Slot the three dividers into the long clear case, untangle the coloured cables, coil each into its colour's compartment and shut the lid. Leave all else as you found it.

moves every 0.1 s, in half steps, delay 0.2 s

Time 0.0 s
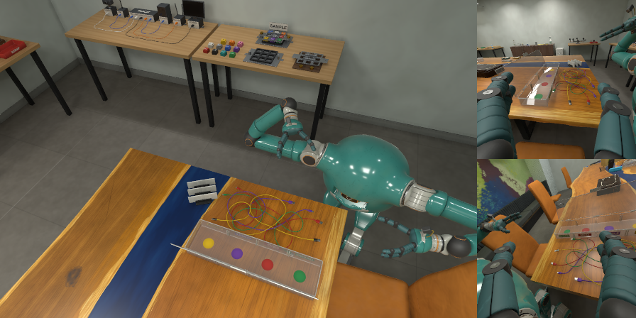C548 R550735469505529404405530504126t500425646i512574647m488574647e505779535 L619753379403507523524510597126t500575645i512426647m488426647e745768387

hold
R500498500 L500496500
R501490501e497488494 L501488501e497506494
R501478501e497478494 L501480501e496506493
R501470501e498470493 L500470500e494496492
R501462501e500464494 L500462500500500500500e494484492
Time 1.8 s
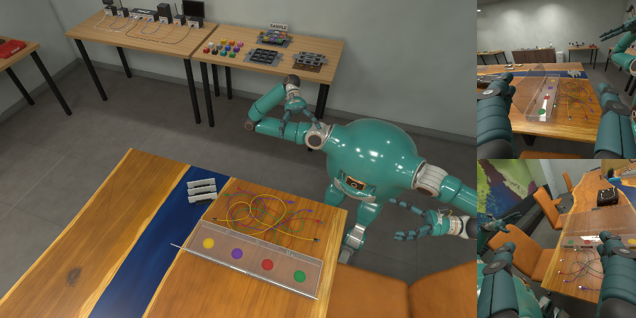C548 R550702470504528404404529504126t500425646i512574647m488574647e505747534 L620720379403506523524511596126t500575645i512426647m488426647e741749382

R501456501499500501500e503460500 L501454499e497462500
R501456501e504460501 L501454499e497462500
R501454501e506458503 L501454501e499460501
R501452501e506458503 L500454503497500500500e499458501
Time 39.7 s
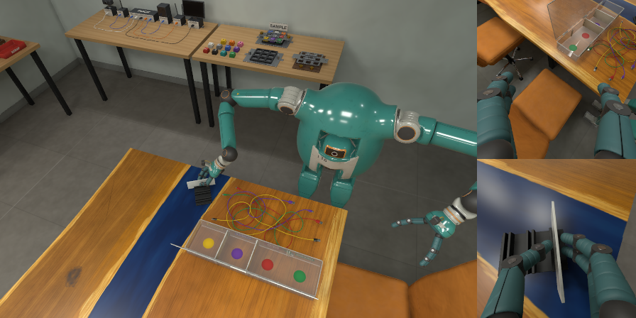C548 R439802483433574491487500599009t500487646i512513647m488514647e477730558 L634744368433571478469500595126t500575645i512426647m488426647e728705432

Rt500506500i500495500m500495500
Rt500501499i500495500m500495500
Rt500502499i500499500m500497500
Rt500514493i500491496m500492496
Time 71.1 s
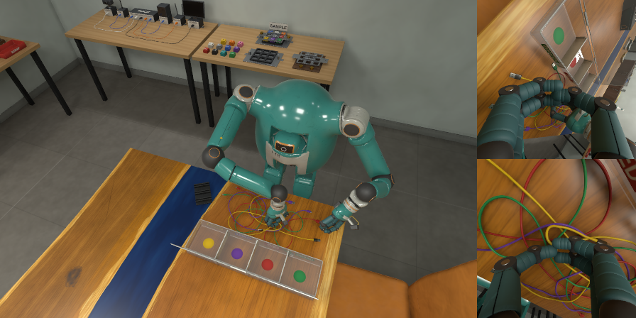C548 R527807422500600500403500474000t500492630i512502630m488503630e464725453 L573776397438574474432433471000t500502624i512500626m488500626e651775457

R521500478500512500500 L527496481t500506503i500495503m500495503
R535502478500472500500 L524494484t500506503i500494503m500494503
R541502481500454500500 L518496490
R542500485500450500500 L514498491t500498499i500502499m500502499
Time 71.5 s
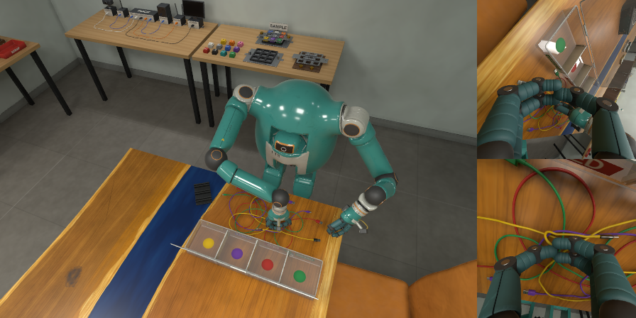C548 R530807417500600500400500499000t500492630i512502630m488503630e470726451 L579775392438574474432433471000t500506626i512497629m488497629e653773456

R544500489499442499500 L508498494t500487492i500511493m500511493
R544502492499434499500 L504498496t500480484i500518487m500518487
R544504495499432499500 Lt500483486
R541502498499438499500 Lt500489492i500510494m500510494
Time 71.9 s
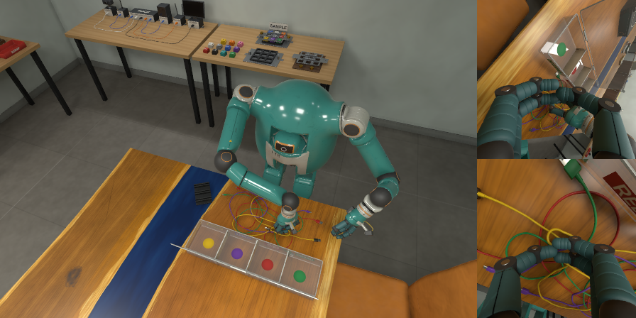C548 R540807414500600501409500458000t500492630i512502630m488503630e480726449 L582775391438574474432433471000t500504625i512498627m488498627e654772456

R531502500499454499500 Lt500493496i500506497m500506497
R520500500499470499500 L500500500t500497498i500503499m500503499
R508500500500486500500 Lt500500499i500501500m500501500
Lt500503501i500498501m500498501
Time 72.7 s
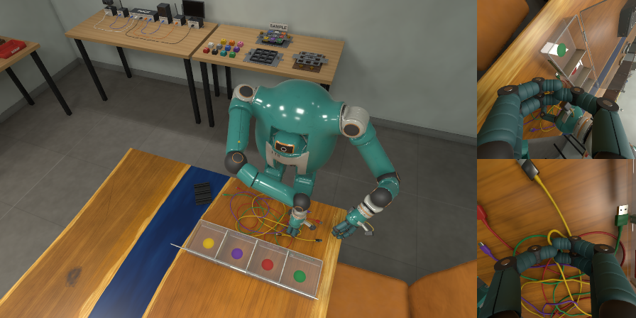C548 R548808413500600501436500423000t500492630i512502630m488503630e487726448 L582774390438574474432433471000t500507626i512497629m488497629e654772456

R501500499500502500500i500495497 Lt500490494i500509495m500509495
R500502494500508500500t500502497i500501498m500502499 Lt500481487i500516489m500516489
R498504490500516500500t500492499i500512500m500512501 Lt500480485i500517488m500517488
R497508486500522500500t500486500i500518500m500517501 Lt500486490i500512492m500512492
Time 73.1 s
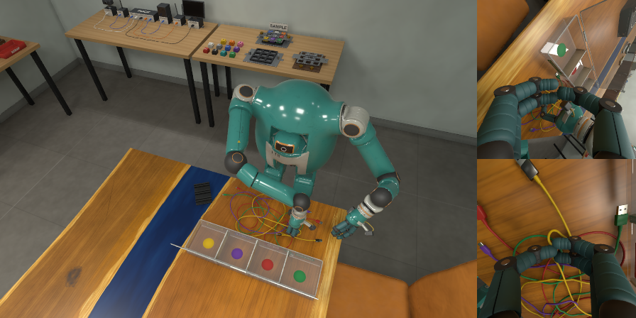C548 R548808413500600500435500424000t500492630i512502630m488503630e487726448 L582774390438574474432433471000t500505625i512498628m488498628e654772456

R498508484500524500500t500485501i500518501m500516501 Lt500491494i500508495m500508495
R500506489500520500500t500491501i500510501m500509501 Lt500495496i500505497m500505497
R501504493500512500500 Lt500498499i500502499m500502499
Rt500499500 Lt500501500i500499500m500499500
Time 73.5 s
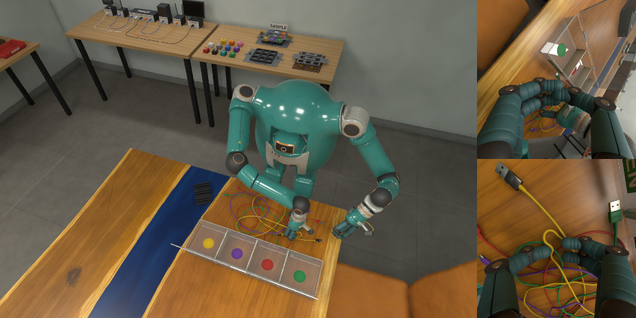C548 R548809410500600500423500436023t500479629i512519630m488519630e488727448 L582774390438574474432433471000t500502624i512500627m488500627e654772456

Lt500504502i500497502m500497502
Lt500507503i500495503m500495503
R500496500
R500480500
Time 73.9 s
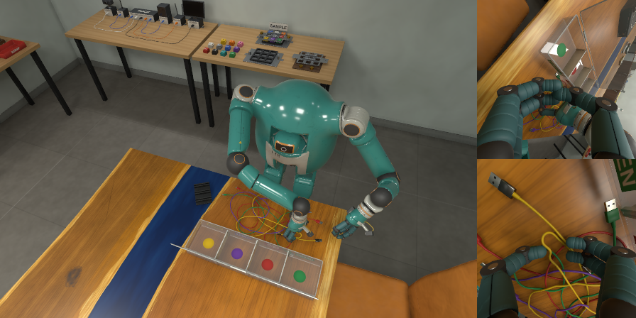C548 R548809410500600500421500438026t500477629i512521631m488521631e489728448 L582774390438574474432433471000t500505625i512498628m488498628e654772456

R499466499500502500500 Lt500496498i500503498m500503498
R494466500500512500500 Lt500486491i500511492m500511492
R492474500501528501500 Lt500479484i500518487m500518487
R489482497501554501500 Lt500483486
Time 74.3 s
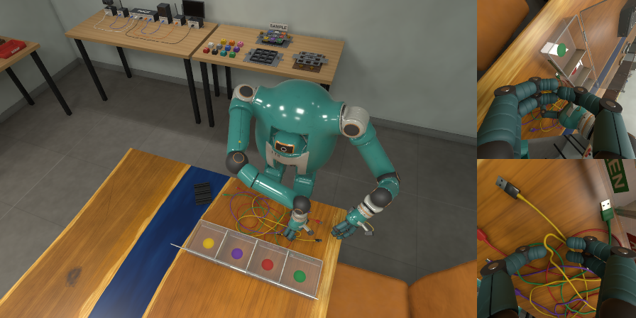C548 R548804409500600500420500440027t500477629i512521631m488521631e487724447 L582774390438574474432433471000t500507626i512496629m488496629e654772456

R489488497500578500500 Lt500489492i500510494m500510494
R486492497500588500500 Lt500493495i500506496m500506496
R483494497501590501500 Lt500497497i500503498m500503498
R483494497501588501500 Lt500500499i500501500m500501500
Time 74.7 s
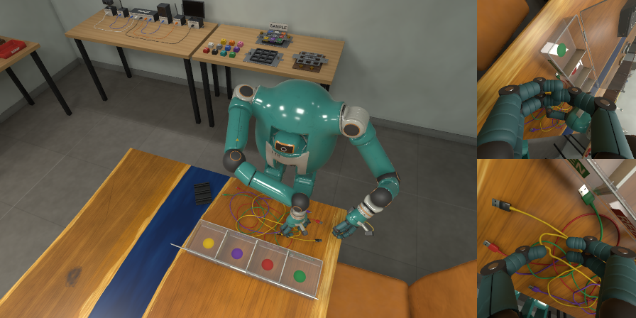C548 R545801409500600500402500482027t500477629i512521631m488521631e484723447 L582774390438574474432433471000t500502623i512500626m488500626e654772456

R484494499501590501500 Lt500503501i500498501m500498501
R483494497501590501500 Lt500506503i500495503m500495503
R483494497500590500500 Lt500506503i500494503m500494503
R483494497500590500500 Lt500505503
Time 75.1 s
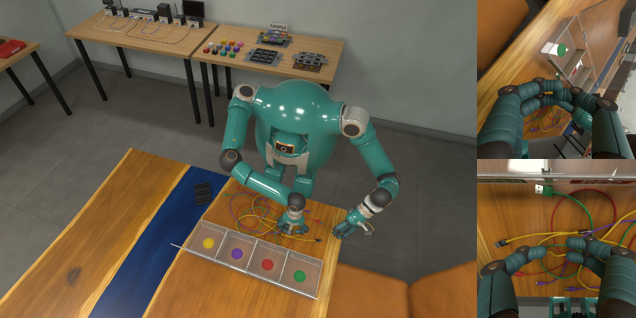C548 R542799409500600500412500548027t500477629i512521631m488521631e481723448 L582774390438574474432433471000t500505625i512498627m488498627e654772456

R483494497501584501500 Lt500497499i500502499m500502499
R487494499501568501500 Lt500487491i500511493m500511493
R493496499500550500500 Lt500480484i500518487m500518487
R496498499500530500500
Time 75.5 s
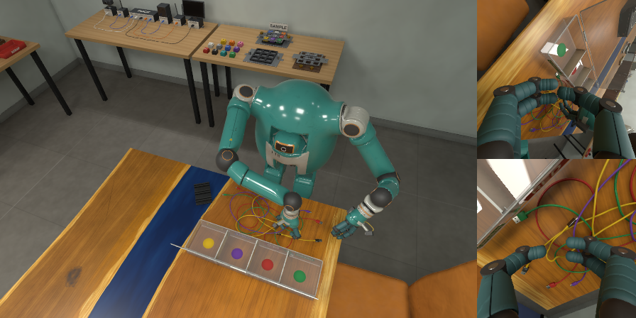C548 R538798408500600500458500591027t500477629i512521631m488521631e477724449 L582774390438574474432433471000t500507626i512495629m488495629e654772456

R497500500500514500500 Lt500489492i500510494m500510494
Lt500493496i500506497m500506497
Lt500497498i500503499m500503499
R500500500500500500500 Lt500500499i500501500m500501500
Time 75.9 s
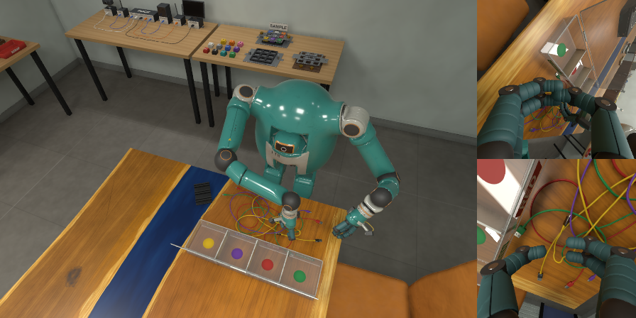C548 R537798408500600500477500597027t500477629i512521631m488521631e477724449 L582774390438574474432433471000t500502623i512500626m488500626e654772456

Lt500503501i500498501m500498501
Lt500506503i500495503m500495503
Lt500506503i500494503m500494503
R497498500500498500500t500506500i500495500m500495500
R485496504500492500500t500503499i500499499m500498499 Lt500505502i500494501m500494501
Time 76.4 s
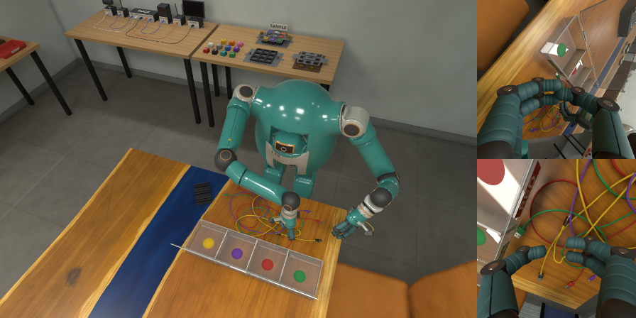C548 R537798408500600500477500597027t500477629i512521631m488521631e477724449 L582774390438574474432433471000t500508626i512496629m488496629e654772456

R469494509500482500500t500505498i500497498m500496498 L499502496t500507502i500491501m500491501
R451492516500470500500t500499500i500499500m500499500 L491504480501506493500t500509502i500489501m500489501
R438488521500462500500t500501500i500497500m500497500 L481508471501512484500t500506501
R431486522500460500500t500501501i500498501m500499501 L467514479501518479500i500496500m500496500
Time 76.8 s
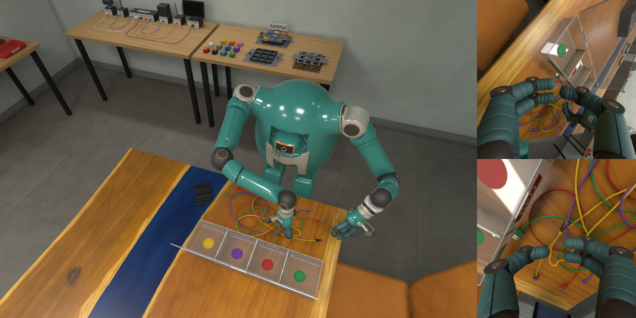C548 R531796410500600500464500593019t500482628i512518629m488517630e470722451 L581775389439576475430435472011t500516629i512487631m488487631e654771453

R428486522500458500500t500502500i500499500m500498500 L450518499502522472500
R428486522500456500500t500505498i500497499m500496498 L441520521504526467500
R428488522500456500500t500501500i500499500m500499500 L437522536502528466500t500499500
R427492524500454500500t500499501i500500501m500501501 L438526549502528466500
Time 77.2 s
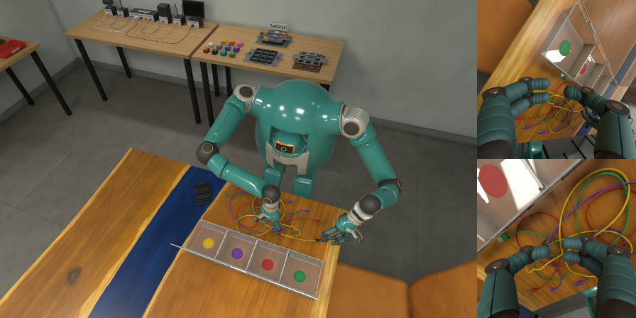C548 R515793415500600500437501577015t500484628i512516630m488515630e455718457 L571779388453587486414451484018t500519629i512483631m488483631e647766439

R425494522500454500500e444478538 L444526555502526466500i500501500m500501500
R431502519501458501500t500499501 L456530554502524469500
R435506515500458500500m500501500 L467532551504524473500
R438514515500460500500 L480536550504522476500e469496481
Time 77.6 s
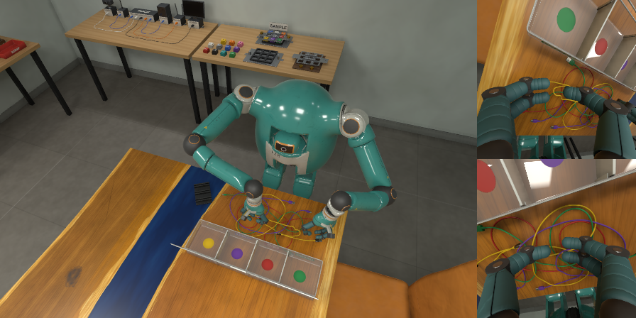C548 R499792420500600500415500552016t500483629i512516631m488515631e443714465 L560785400475597495403475502017t500518629i512483631m488483631e636764429

R441518512500464500500 L487538545502520477500e481484479
R448522511500466500500 L491540535502518477500e480488480
R453520508500470500500 L490536524503516480500
R466518506500478500500 L490530516501514484500
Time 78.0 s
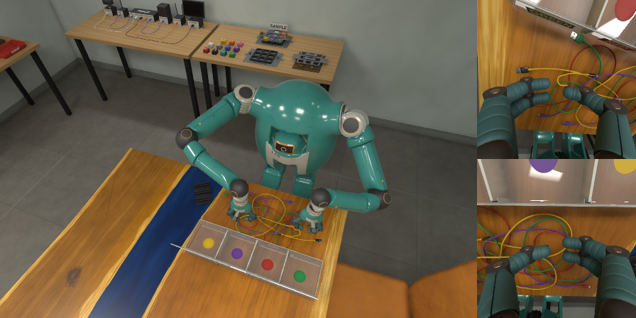C548 R486795423500600500403500526016t500483629i512516631m488516631e435714473 L557794410492600499402492517017t500518629i512484631m488484631e630762424

R480510503500486500500 L492516506500508492500
R492506503 L497508500501504496500
hold
L500500500
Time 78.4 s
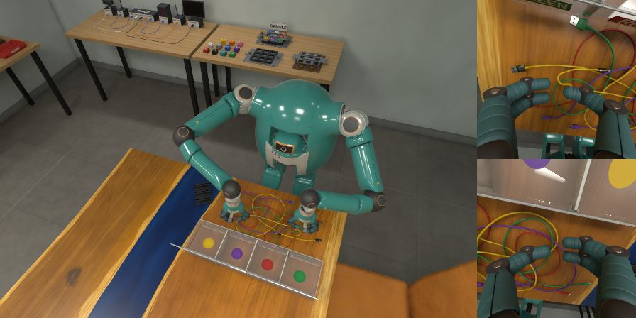C548 R481798425500600501401500514016t500483629i512516631m488516631e433715475 L556798412500600500403500524017t500518629i512484631m488484631e626762423

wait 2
Rt500499500i500501500m500501500 L500500500500502500500
R501502499499498499500t500494500i500506500m500506500 L496500501500514500500e505482489
R504506499499494496500 L492500506500530500500e507468476
R508510497500492494500 L486498509500552500500e505452466
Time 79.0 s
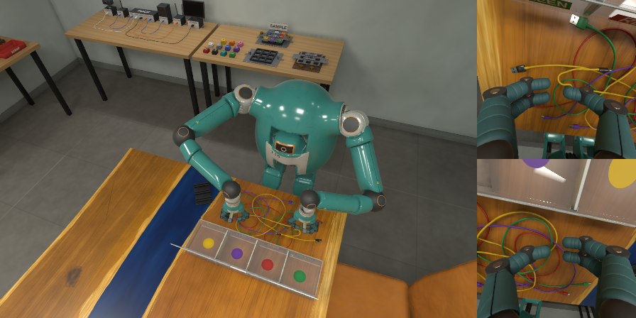C548 R481798424500600500401500514017t500482629i512516631m488516631e433715476 L555798412500600501404500526017t500518629i512484631m488484631e626761422

R508512497500492492500 L485500513500568500500e499454466
R510512496500490489500 L483498512500576500500e493466476
R511518497498488487500 L482500513500578500500e488478483
R513514496498488487500 L482498513500580500500
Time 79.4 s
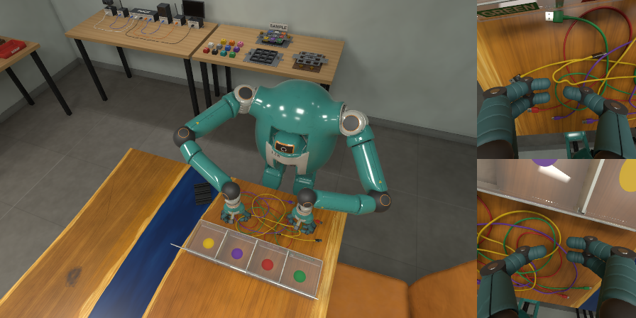C548 R483800424506600500400506508028t500477629i512522631m488522631e433718476 L553798414501600500423501564017t500518629i512484631m488484631e625752416

R510514496500490489500 L482500513500580500500
R508512497500492492500 L482500513500580500500
R506508497498494493500 L482498513500578500500
R504506499499496496500 L483500512500568500500
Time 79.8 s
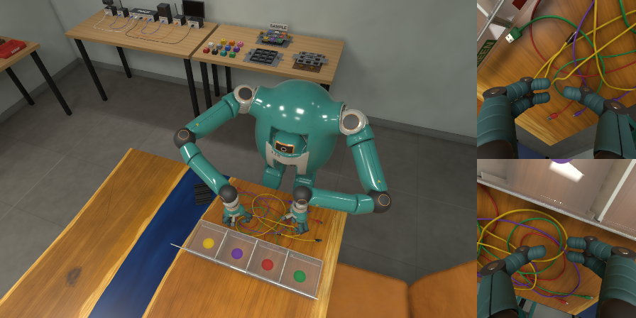C548 R485804423514599501401514500028t500477629i512522631m488522631e433721477 L548798417500600499473501596017t500518629i512484631m488484631e622748412

R503504500500498497500 L487500510500554500500
R503502500501498499500 L492500506500534500500
L497500503500516500500
L499500501
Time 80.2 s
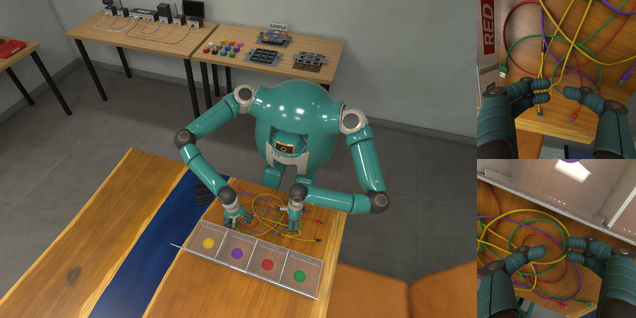C548 R486805423518598501402518497028t500477629i512522631m488522631e433722477 L545798419500600499520501598017t500518629i512484631m488484631e619746411

hold
hold
hold
R500504500 L497516506500508500500
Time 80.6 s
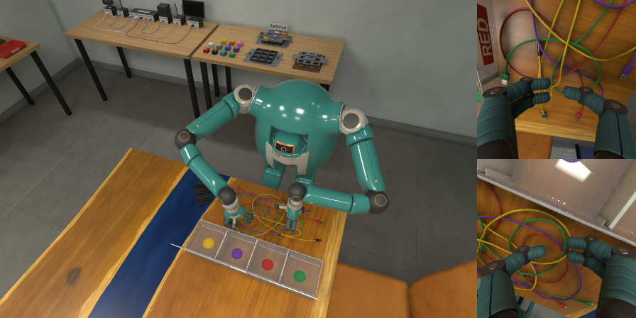C548 R486805423518598501402518496028t500477629i512522631m488522631e433722477 L545798419500600499524501597017t500518629i512484631m488484631e619745411

R500510500 L497532511500516500500
R500514500 L499542513501516499500
R501512499 L499542507500510500500
R501510499 L499540501
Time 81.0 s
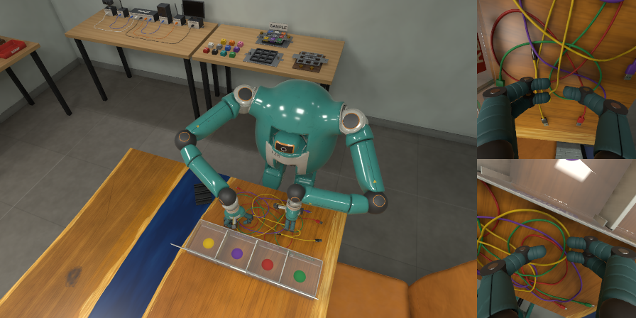C548 R486807423517598501402518497028t500477629i512522631m488522631e434723477 L545804421501600500532500595017t500518629i512484631m488484631e618748412

R500508500 L500534500
R500504500 L500520503
hold
L500500500
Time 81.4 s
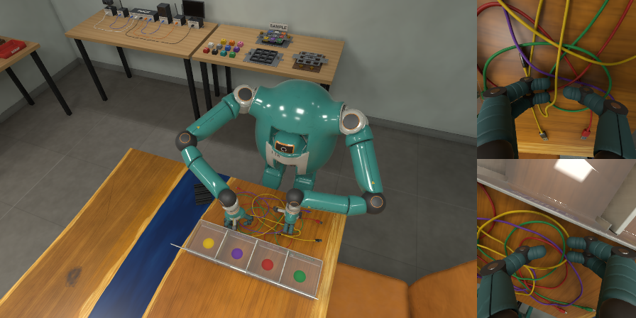C548 R487809423517598501402517496028t500477629i512522631m488522631e434724476 L545811422500600499534500594017t500518629i512484631m488484631e619751414

hold
Lt500496501i500504500m500504500
R500502500 Li500505500m500505500
R500506500 Lt500496500i500505500m500505500
R500508500 Lt500496500i500505500m500505500
R500508500 Lt500496500i500505500m500505500
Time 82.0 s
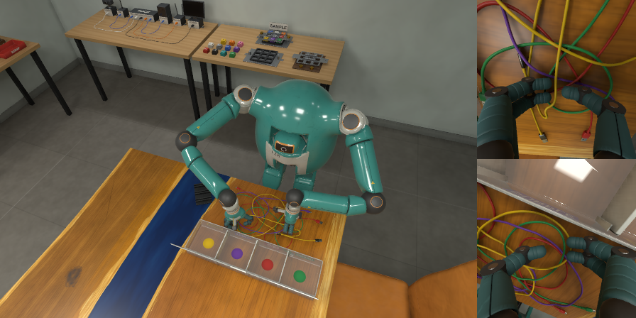C548 R487809422517598501402517496028t500477629i512522631m488522631e434724476 L544811422500600499534501594010t500514630i512487631m488487631e619751414

R500506500 Lt500496500i500505500m500505500
R500506500 Lt500496500i500505500m500505500
R500508500 Lt500496500i500506500m500505500
R500508500 Lt500495499i500506499m500506499
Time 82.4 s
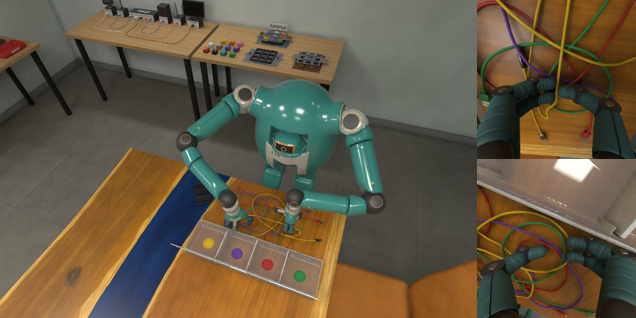C548 R487810422517598501402517496028t500477629i512522631m488522631e434725476 L545811422500600499534501594001t500510630i512493631m488493631e619751414

R500506500 Lt500499499i500504499m500504499
R501506501 Lt500496496i500504497m500504497
Lt500492495i500506496m500506496
R500500500m500501501 Lt500490494i500507495m500507495
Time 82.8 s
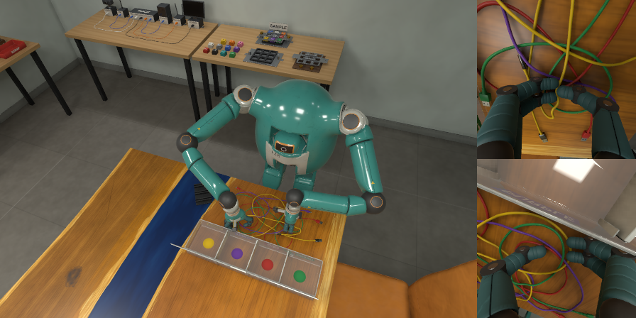C548 R486812422517598501402517497028t500477629i512521630m488521630e435726476 L545811422500600499534501594000t500510631i512495632m488495632e619751414

hold
Ri500501501m500502501
hold
hold
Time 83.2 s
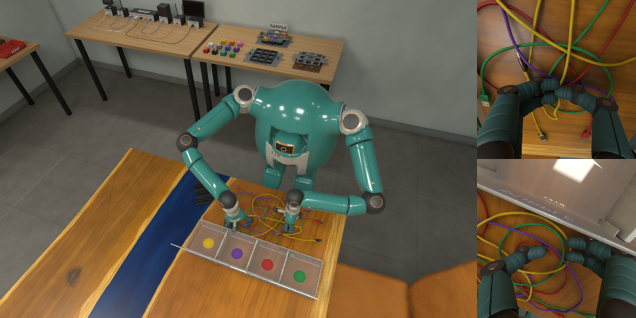C548 R486812422517598501402517496028t500477629i512521630m488521630e435726476 L545811422500600499534501594000t500507629i512497630m488497630e619751414

R500500500i500501500
R499500501
R497502503m500502501
R493502504
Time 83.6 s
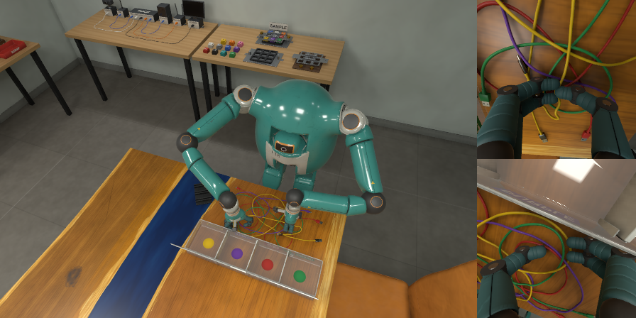C548 R487812422517598501402517496028t500477629i512522631m488522630e435726476 L545811422500600499534501594000t500507629i512497630m488497630e619751414

R486502506
R485502507
R485502507
R486504506
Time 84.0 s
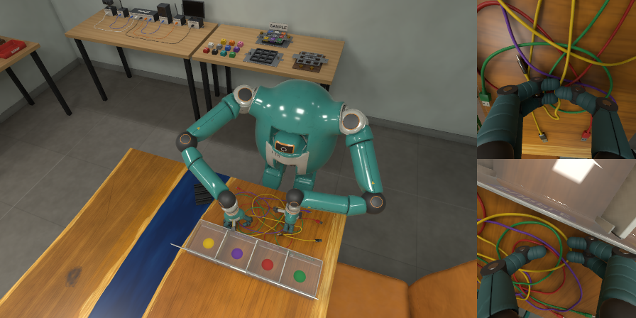C548 R485812424517598501402517496028t500477629i512522630m488521630e433725478 L545811422500600499534501594000t500507629i512497630m488497630e619751414

R490504504m500503502
R492502503
R494502503
Rm500505503
